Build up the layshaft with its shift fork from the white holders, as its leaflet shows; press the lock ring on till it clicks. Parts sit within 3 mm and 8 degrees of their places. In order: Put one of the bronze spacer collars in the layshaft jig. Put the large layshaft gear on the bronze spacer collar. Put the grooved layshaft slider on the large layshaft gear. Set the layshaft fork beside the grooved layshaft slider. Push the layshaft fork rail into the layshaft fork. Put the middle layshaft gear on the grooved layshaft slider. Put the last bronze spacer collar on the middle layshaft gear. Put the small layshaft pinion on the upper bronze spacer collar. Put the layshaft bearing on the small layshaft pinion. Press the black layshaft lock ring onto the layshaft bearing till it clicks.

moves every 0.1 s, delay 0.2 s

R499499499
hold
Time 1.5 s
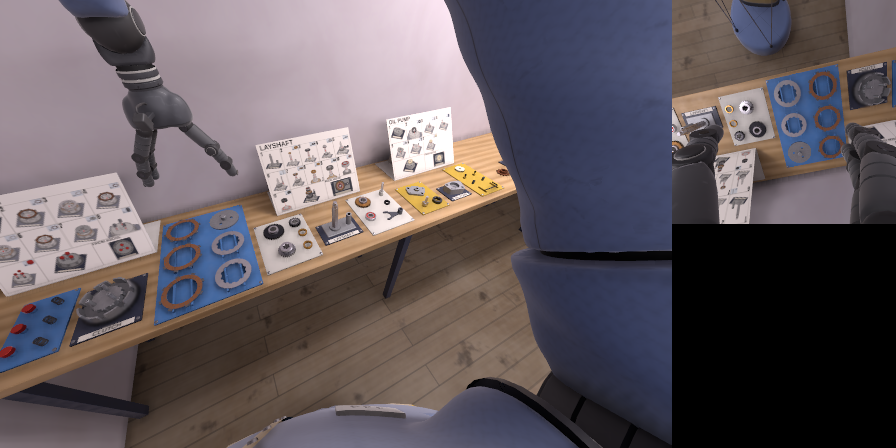C545 R416573366500600500402500483152t500408677i515590678m485590678e524466347

hold
R500499498
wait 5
R500500499500499500500t500501500i500499500m500499500
R504505501500495500500t500509500i500491500m500491500
R509513503500488500500t500512500i500488500m500488500
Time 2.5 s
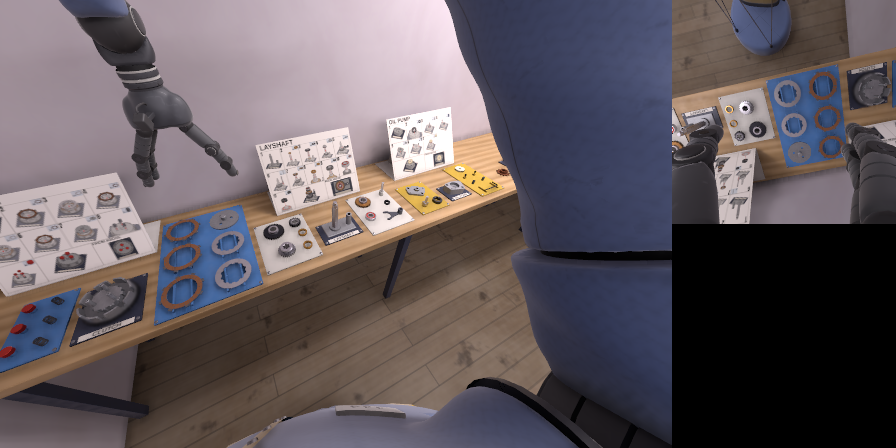C545 R416573366500600500402500483152t500408677i515590678m485590678e524466347

R517524506500479500500t500511500i500489500m500489500
R524533508500471501500t500508499i500490499m500490499
R529539509499467501500t500506500i500489500m500489500e521509513
R529538510499466501500t500506500i500489500m500489500e519507510
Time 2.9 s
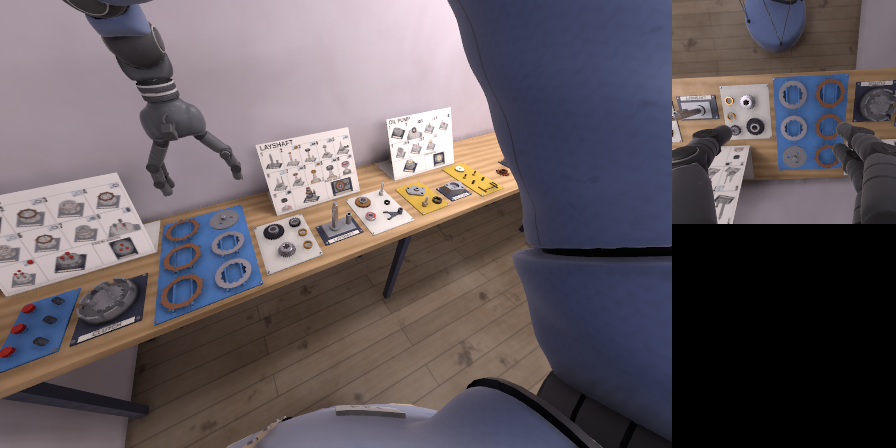C545 R421580369500600500408500461134t500421677i515577679m485577679e527467349

R528538510500465501500t500506500i500489500m500489500
R527538509500465501500t500507500i500489500m500489500
R527539510499465500500t500508500i500489500m500489500
R528539510499466500500t500508500i500489500m500489500e510509509
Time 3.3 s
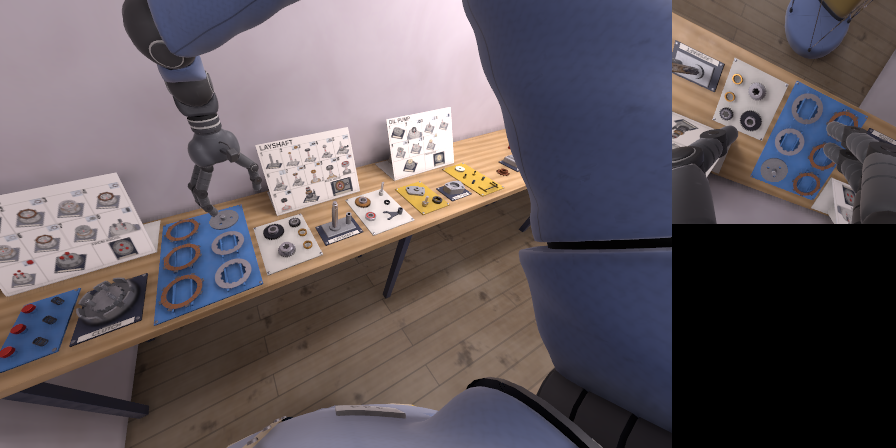C545 R435599374499600499443498418110t500430677i515562678m485562678e537471355

R528539510500466501500t500509500i500488500m500488500e509508508
R528538509500466501500t500509500i500488496m500488496e508509507
R527538509500466501500t500509500i500488491m500488491e505511508
R527538510500466500500t500509499i500488484m500488484e505513510
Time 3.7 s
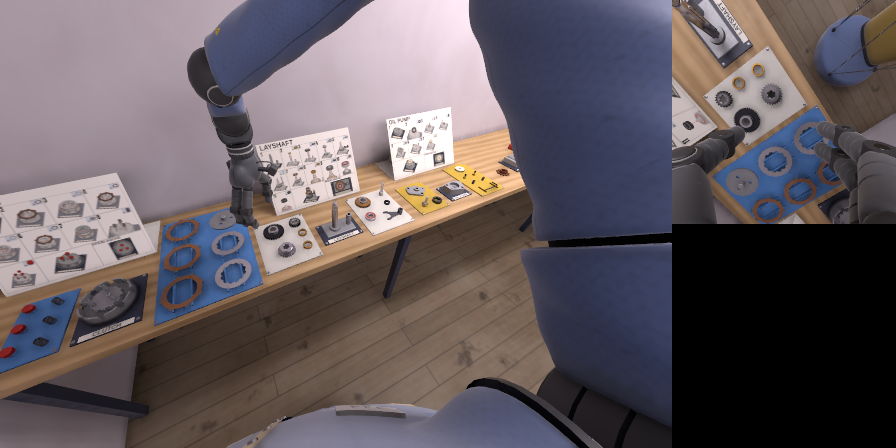C545 R445614378499600497484497401089t500438677i515550678m485550678e540473357

R527538511501466500500t500509500i500489486m500489486e514526519
R528540510501465500500t500511494i500497493m500497493e523539526
R528538510500466501500t500512488i500497496m500497496e526542526
R528538510500466500500t500512484i500498498m500498498e523539523
